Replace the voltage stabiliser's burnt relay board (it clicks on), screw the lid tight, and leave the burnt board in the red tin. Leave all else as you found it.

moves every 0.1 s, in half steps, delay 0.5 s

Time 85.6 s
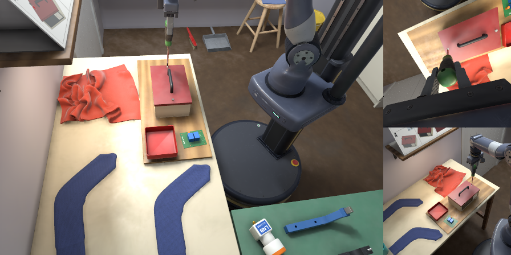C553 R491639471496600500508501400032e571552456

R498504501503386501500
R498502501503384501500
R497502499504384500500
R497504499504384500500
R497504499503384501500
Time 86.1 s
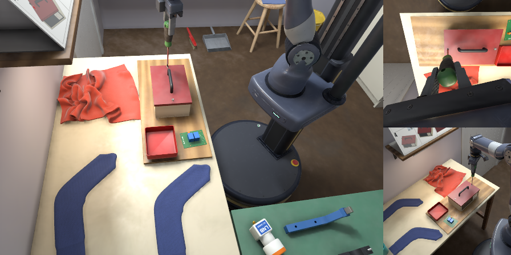C553 R490640471497600500561502421032e570552456

R499504498503384501500
R499504498503386501500
R501504497503384501500
R501504497503384501500
R501504497504384500500
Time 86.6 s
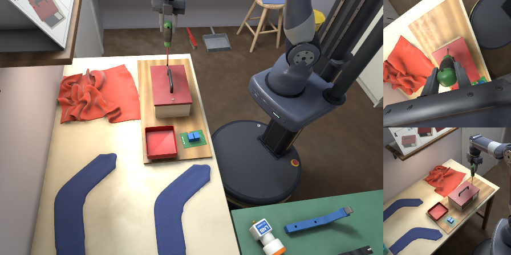C553 R489639471497600500598503519032e569553456

R501504497503384501500
R503504498503384501500
R503504498503384501500
R503504498503384501500
R504504500503384501500
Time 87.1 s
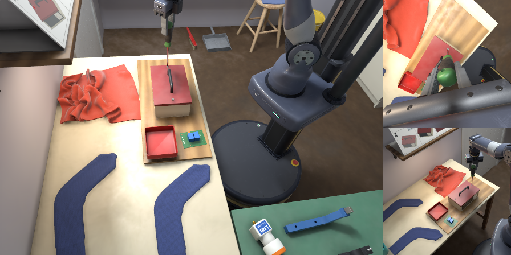C553 R489639470497600500529501596032e569553456

R504504500503384501500
R504504502503384501500
R504504502503384501500
R504504502503384501500
R504504502503384501500
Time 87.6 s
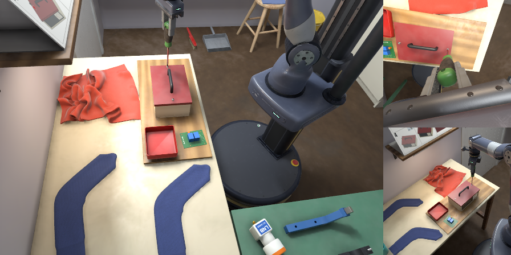C553 R490639469496600500428497569032e570552456

R502504503502392499500
R501504502502434499500
R501504502502476499500
hold
R501504502500500500500
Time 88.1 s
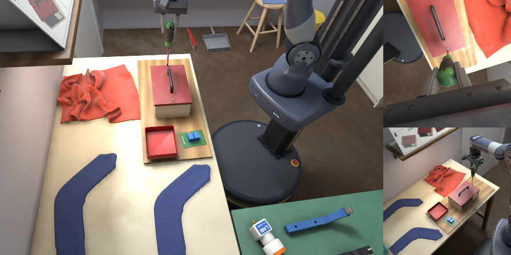C553 R491639470496600500406496467032e571552456

hold
R503502501
R502492499
R502482499500502500500
R500472500493512504500
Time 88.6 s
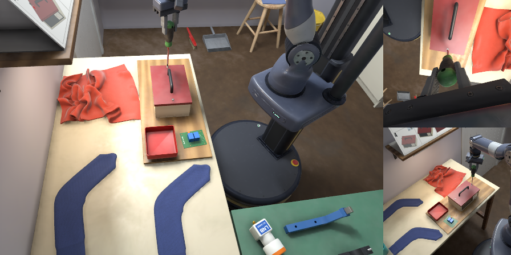C553 R491639470496600500420497441032e571552456

R501468502485526509500
R504474507471546513500
R506484513460564515500
R509498518451576511500
R508510521445584506500
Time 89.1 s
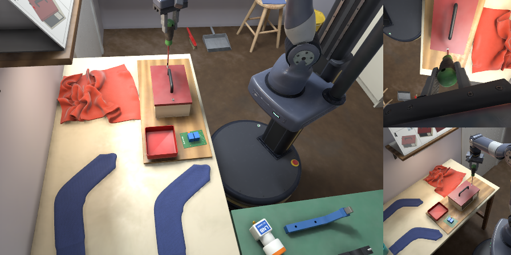C553 R491636470495600498417495444032e572551456

R508518525444586501500
R509520527442586498500
R509520527443584495500
R509522530441582492500
R507522531440580490500
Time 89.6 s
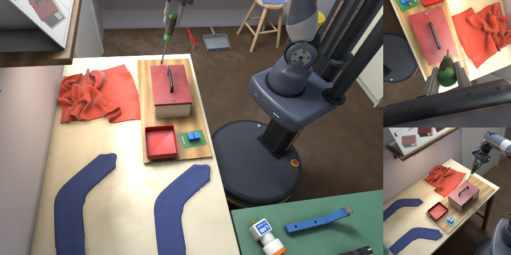C553 R492634474474591469403475508032e580549462

R507524531439580488500
R509526530438578486500
R509528530435574486500
R508532528431570483500
R507536526427566481500
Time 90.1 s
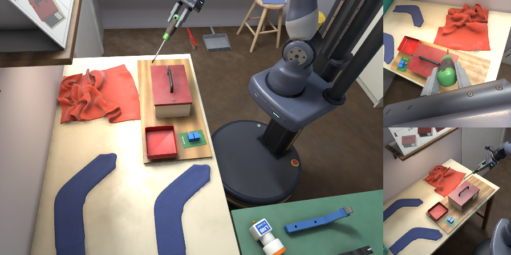C553 R494640482446570454442508581032e582550469

R507540524423562481500
R508544521421560483500
R509548518419556482500
R507552515415552484500
R506556513412548486500
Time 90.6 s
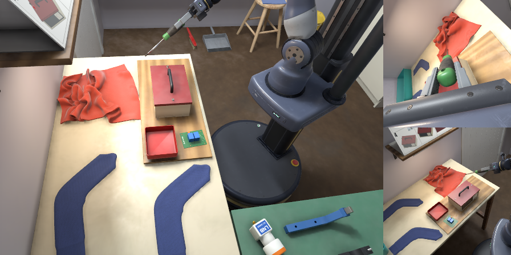C553 R496649491424552461508567574032e580553477

R505558509408544488500
R505562504408538491500
R504566502407536494500
R502568503406534496500
R502570503405532497500
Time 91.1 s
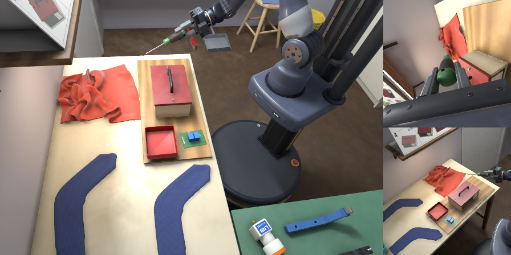C553 R498663496412536468540591490032e571563491

R504574502411530500500
R504576502424526502500
R504570502452516501500
R503562501478508502500
R502546499492502502500
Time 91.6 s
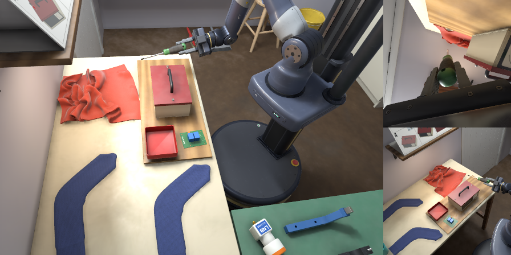C553 R499682497404515477527540413032e557589508

R501530497498500501520
R500512500
hold
R502500499
hold
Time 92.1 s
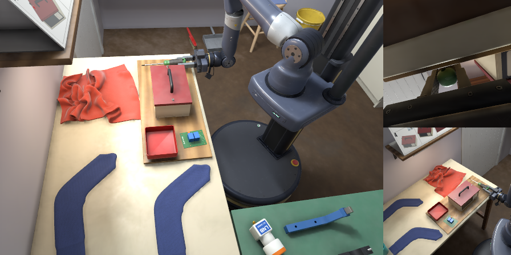C553 R500700498401505486514502401032e550614515

hold
hold
hold
hold
R499498498
hold
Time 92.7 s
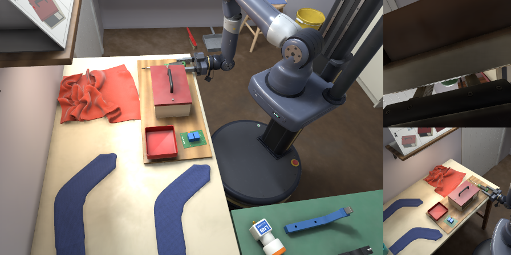C553 R500702498401505486514502401052e549616515

R499498498
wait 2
R514474501
R525448499503500498476
R524430485519498489500
R513422468537494480500
R503416456554490477500
R497414445565484476500
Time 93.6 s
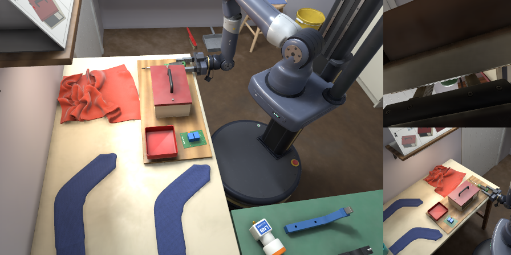C553 R501699498401505486514502401052e550613515

R495414442572480479500
R494416440577478484500
R494424433578474485500
R492434423578470485500
R492464411573462481500
